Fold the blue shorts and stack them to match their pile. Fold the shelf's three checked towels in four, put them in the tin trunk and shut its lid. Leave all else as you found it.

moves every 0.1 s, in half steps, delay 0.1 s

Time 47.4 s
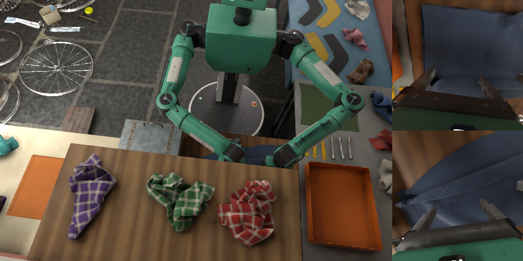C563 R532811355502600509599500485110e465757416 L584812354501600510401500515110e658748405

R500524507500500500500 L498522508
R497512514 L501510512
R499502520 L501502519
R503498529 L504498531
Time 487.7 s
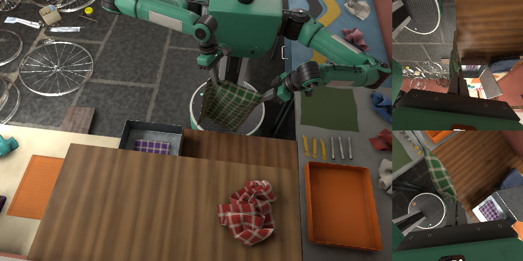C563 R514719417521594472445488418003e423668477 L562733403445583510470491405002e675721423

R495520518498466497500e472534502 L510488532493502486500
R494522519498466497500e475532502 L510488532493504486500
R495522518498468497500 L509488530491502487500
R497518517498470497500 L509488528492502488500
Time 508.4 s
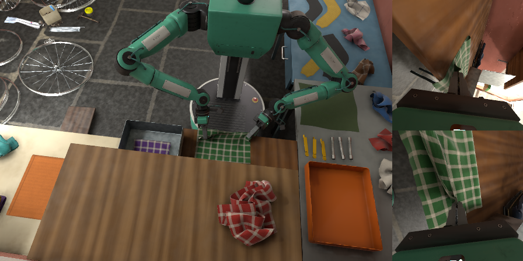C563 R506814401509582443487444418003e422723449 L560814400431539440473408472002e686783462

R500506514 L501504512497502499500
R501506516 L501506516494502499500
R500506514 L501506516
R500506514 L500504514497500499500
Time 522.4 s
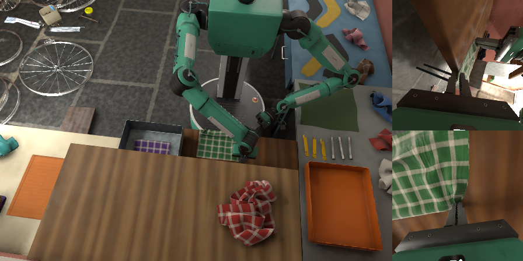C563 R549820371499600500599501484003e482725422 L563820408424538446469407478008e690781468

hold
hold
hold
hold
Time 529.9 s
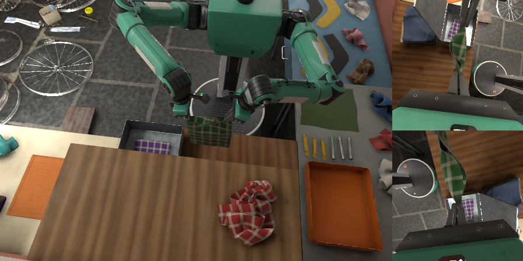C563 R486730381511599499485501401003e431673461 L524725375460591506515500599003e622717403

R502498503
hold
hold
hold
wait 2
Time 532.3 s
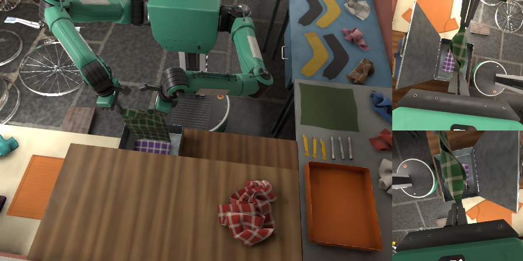C563 R418730391511599499485500401003e365673471 L455726385460592506515500599003e557717413

hold
hold
hold
hold
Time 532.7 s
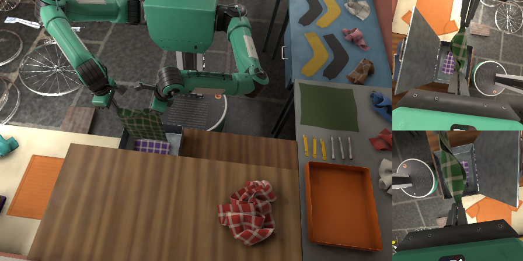C563 R416730392511599499485500401003e360673471 L453725386460591506515500599003e552717414

hold
hold
hold
hold
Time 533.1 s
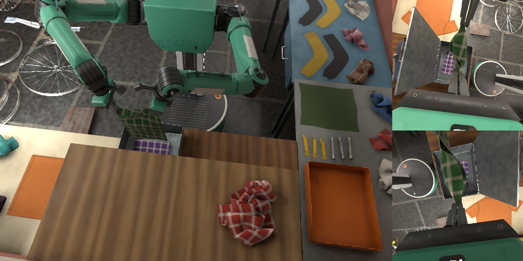C563 R415730392511599499485500401003e360673472 L452725386460591506515500599003e552717414

hold
hold
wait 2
R501498502 L501498502
R502502492494500502500 L502502492494500502500
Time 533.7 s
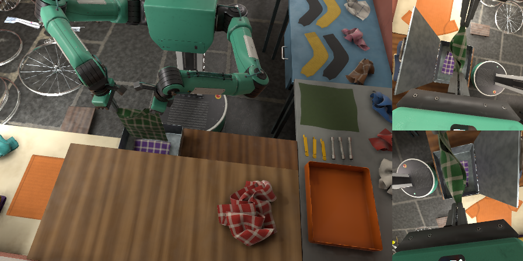C563 R415730392511599499485500401003e360673472 L453725386460591506515500599003e552717414

R501506480489500502500 L501508480489500502500
R502510467485502506500 L504514466483500504500
R501514456478502507500 L504516456478500507500
R503516452476502507500 L503518452476500507500
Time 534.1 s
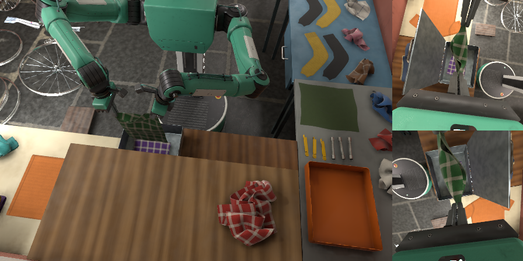C563 R415732386508599490485491402003e361673471 L453728380458591498515509598003e553718414

R503516452476502507500 L502518450476500507500
R500518457477500506500 L500522457477500506500
R500522464480500506500e511504488 L500526464480500506500
R500530471483500504500e508506487 L500534471483500504500
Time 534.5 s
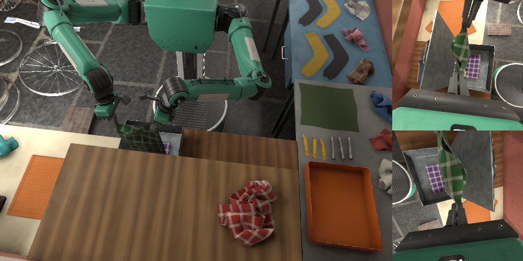C563 R415736376503596474485475404003e362674468 L453733370453587484515526595003e555722414

R500538478487500502500 L500540478487500502500
R499544484488500501500 L499544484489500502500
R497544488491500501500 L498546489491500501500
R498544494 L500546493
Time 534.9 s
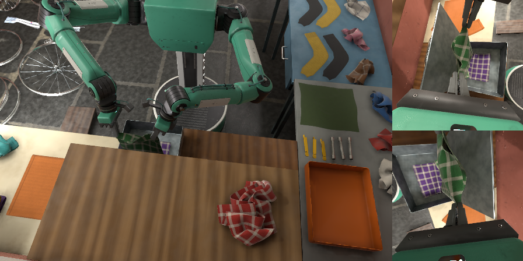C563 R415745371501594465486466407003e363676466 L452742365452584476514535593003e558727414

R501546502 L501546502e509522503
R503544512 L503544512
R503538522 L504538524503500501500
R505532533503500501500 L506532534504500499500
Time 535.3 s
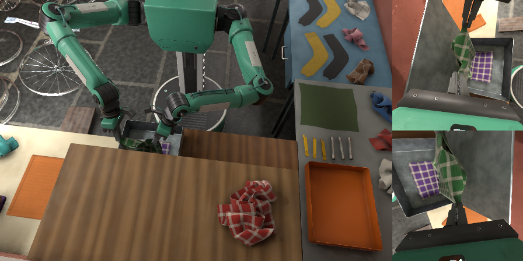C563 R415755371501593464486465408003e362680465 L452752366452584475514536592003e560732415

R507528542506500498500 L507528542504500499500
R507522546509502499500 L507522546506500498500
R507518549509502499500e482520502 L508518550509500499500
R508518548509500499500e481522504 L508516550509500499500
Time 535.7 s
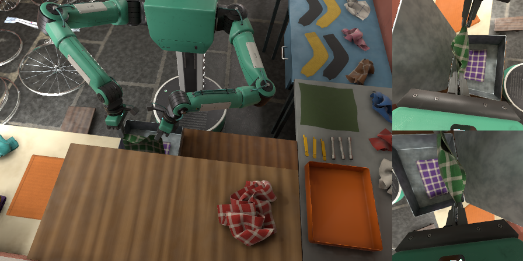C563 R416761380502595468485469406003e359681466 L454758375452585479514531594003e564737416

R507520546509500499500 L507518549509500499500
R506520544507500500500 L508522548509500499500
R508522543506500498500 L510524546509500499500
R509524545506500498500 L507524546506502498500
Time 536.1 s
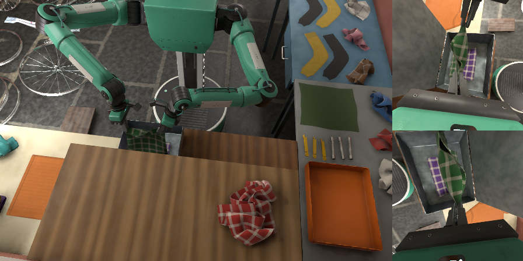C563 R417766390502596474485474404003e356684468 L455763385453587484514525596003e567740417

R506524544507500500500 L505524547506502498500
R505526543507500500500 L506526544507500500500
R507530542509500499500 L509528542507500500500
R507532539509500499500 L508532540509500499500
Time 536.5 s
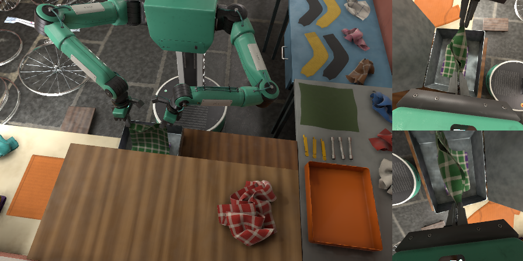C563 R419772399503598479485480403003e353685469 L457769394454588488515521597003e569743418

R506532537508500497500e499508496 L505534540509500499500e509514506
R506534537506500498500e498512494 L504536538509500499500
R505536535507500500500e492530491 L506536537508500497500
R506536530509500499500e488544489 L506534530509500499500
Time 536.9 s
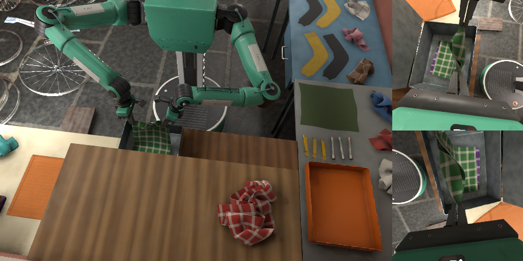C563 R420779406504599484485485402003e352687469 L458776402454589494515514598003e572747420

R504532524509500499500e492538488 L505532521509500499500
R504524517506500498500 L503526515
R502516511504502499500 L502516511504500499500
R500508507 L503506508
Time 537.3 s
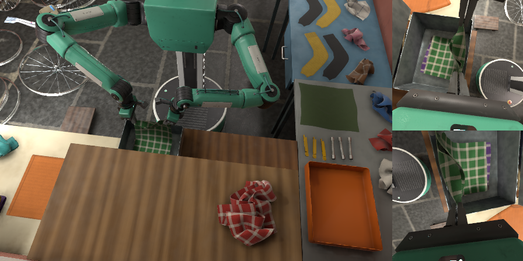C563 R421786410505599490485491402003e350694468 L458783406455589498515509598003e573751421

hold
hold
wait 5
R501504497 L499502496499500498500
R499512491501500502500 L500506486498500497500
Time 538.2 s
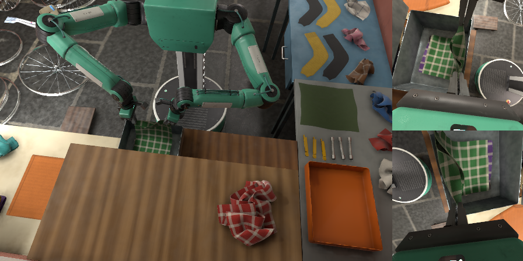C563 R421786411505599490484491402003e350694468 L459783407456590499515508599003e573751421

R500522486504500502500 L500512476497500495500
R502526482504500502500 L500516471495500496500
R501526477 L499518470494500495500
R499524477501500502500 L499520470494500495500
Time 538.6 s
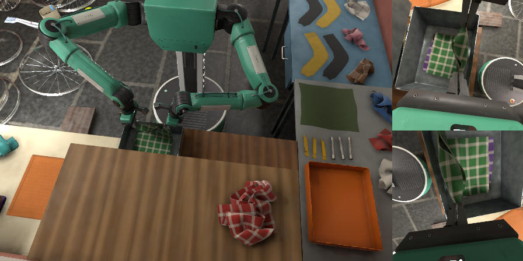C563 R420792407504600493484493401003e352697464 L458787401458591497515511598003e571751421

R499524477504500502500 L499520470492498496500
R499522477 L500520468492498496500
R499522477503500501500 L500520468492498496500
R499524477503500501500 L500522468492498496500
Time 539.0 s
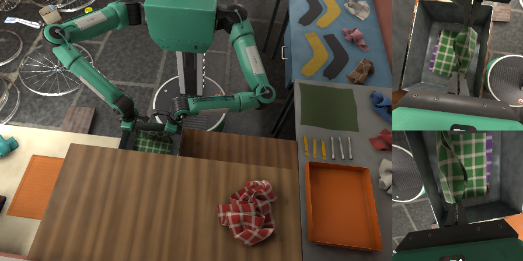C563 R420797401503600495485495401003e355701460 L458791394462592492515515598003e569752420

R499524477 L498524472492500496500
R497520478501500502500e519512482 L498524472492500496500
R497518478 L498526475492498496500
R499518477501500502500 L499526474491498497500
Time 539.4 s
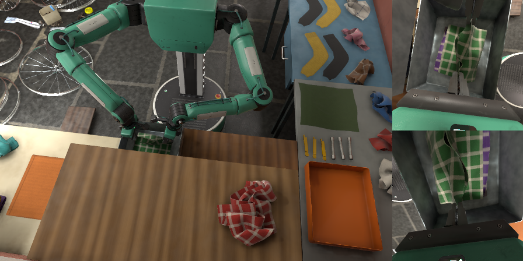C563 R419802396502600497485497401003e358704456 L457797387465593486515520597003e566753420

R498520479 L499526474491498497500
R498520479501500502500 L499526474491498497500
R498518482 L499528477489500498500
R497514485499500503500 L500528478490500500500
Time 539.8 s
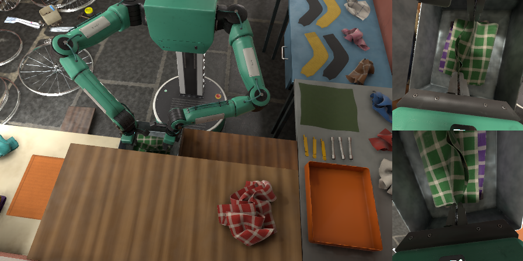C563 R418807391501600498485498401003e362708453 L457803381467592480515526595003e564755419

R499512488499500503500 L499524481493500500500
R500510490 L499520481493498500500
R500506493501502502500 L501516487494498499500
R499504496 L500510493494500499500
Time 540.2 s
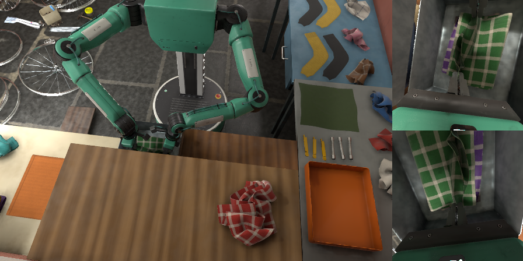C563 R418810388500600498485498401003e364710451 L456809377468591475514531594003e562757420

L501504497
L500500500
hold
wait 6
R501496497500500500519 L500496500500500500517
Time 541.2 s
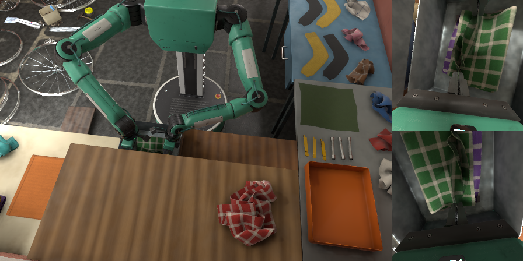C563 R418810388500600499484498401003e365711450 L456810376468591473515533593003e562758420

R499496491500500500537
R498496487 L499494498
R499496484 L501494497
R498494487 L501494497
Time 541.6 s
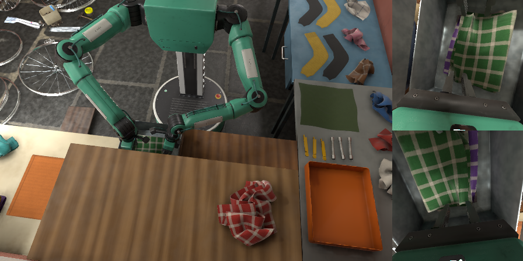C563 R417810385500600499484499401040e365711450 L456809375468591473515532593020e561758420

R499492491 L501494497
R500484493 L501486497e498488497
R499474496 L502474499
R501458497 L502462499
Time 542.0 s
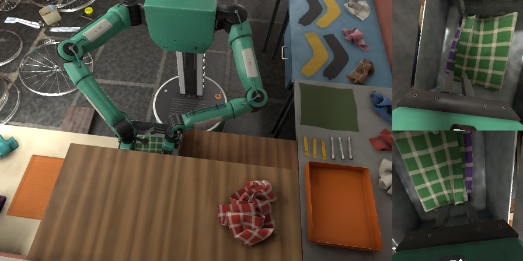C563 R417808383500600499484499401040e366711449 L456807374468591473515533593020e561756420

R500448500 L501452497501500502505
R501442504 L504444502505502504500
R502446511 L510444510509502506506
R505446514e497472509 L512446514513502508500
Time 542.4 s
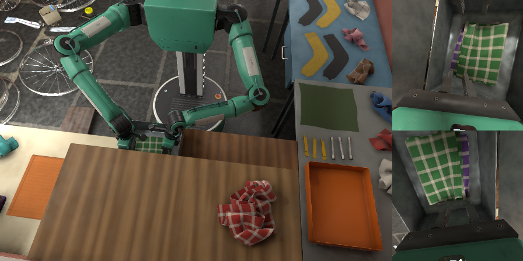C563 R417797383500600498484498401040e365706451 L456797374466591476515530594031e562752418

R505446518e498468511 L513446513516502509503
R502448518 L513446515516504509500
R504454519500500500497 L511446519514504507500
R505458518 L512446521514502507500
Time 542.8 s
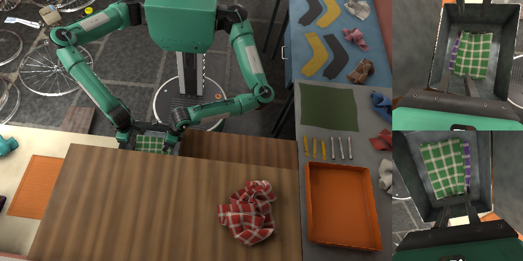C563 R418787386500600498484498401040e363699454 L459786377460591487515521597034e566749418

R508464519 L513450523513500505500e512482499
R507470517 L512454521512500507500e512482499
R506474515 L511460519511502505500
R503480512 L507468514509502503500
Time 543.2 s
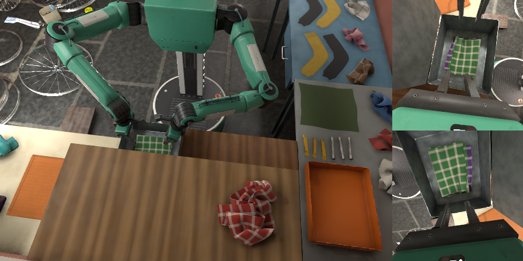C563 R419779389500600498484498401037e362695457 L461776381456590495515512598034e569745418

R504486509500500500497 L504476509
R502492506 L502488506503500501500
hold
hold
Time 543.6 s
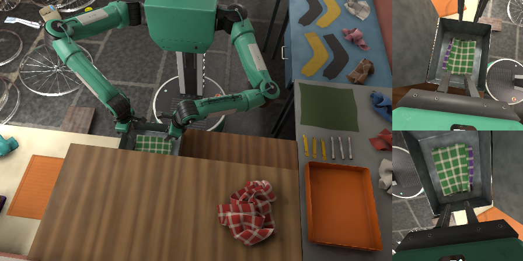C563 R419777391500600498484498401034e361693458 L462772383455589499515509598034e570744418

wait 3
R501496502 L501496502
R501488502e505492494 L501490502e497492499
R501478502e504482495 L501480502e497482499
R499468503e504474495 L501470504e497472499
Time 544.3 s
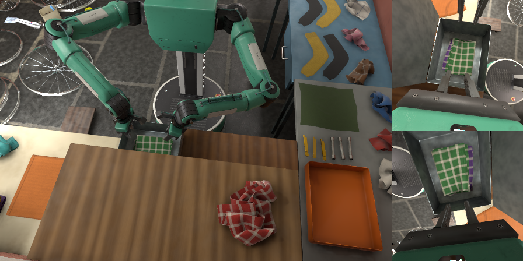C563 R419776390500600498484498401034e361692458 L462771382455589499515509598034e570743418

R501462504e504468495 L501460504e497466499
R501452502e505460497 L501450502e496458498
R501450502e505462497 L501450502e496458498
R499454503e502466496 L501456502e496462498
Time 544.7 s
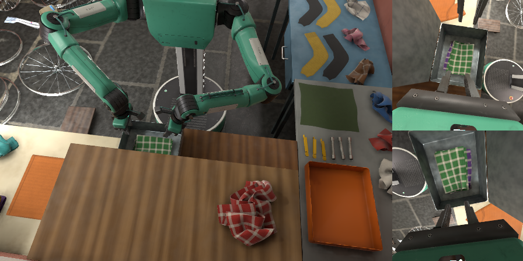C563 R419767391500600498484498401034e361684458 L462762383455589499515509598034e570735418

R499458503e502466496 L501458502e496462501
R501460502e504464495 L499458503e496462501
R501458502e505464494 L499458503e497460499
R501458502e504464495 L501458502e497462499
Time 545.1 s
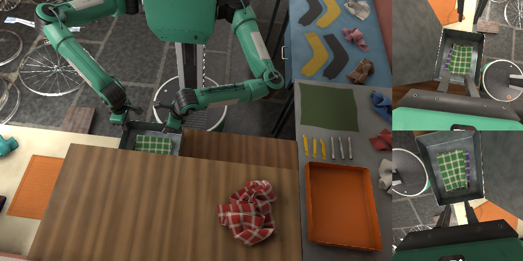C563 R419758391500600498484498401034e361676458 L462753383455589499515509598034e570727418

R499456503e504464495 L501456502e497460499
R499458503e504464495 L501458502e497462499
R501460502e504464495 L499460503e497462499
R502458503e504464495 L501458502e497462499
